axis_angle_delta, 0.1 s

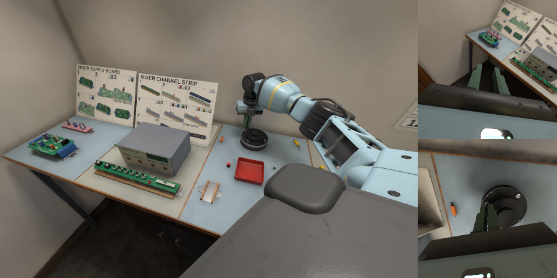R 525 -606 85, -1 -1 -100, -65 -76 1, 4. L 550 350 263, 85 -34 -41, -37 -93 0, 25. Base. Head -40 40. Camera 153 -54 534, 59 -49 -64, -64 -76 0

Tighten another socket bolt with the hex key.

right position: 0.0 0.0 0.1; rotation: 0.00 0.00 -1.00 2.0; gripper: 0.0
left position: 0.0 0.0 0.0
head: 0.2 0.0
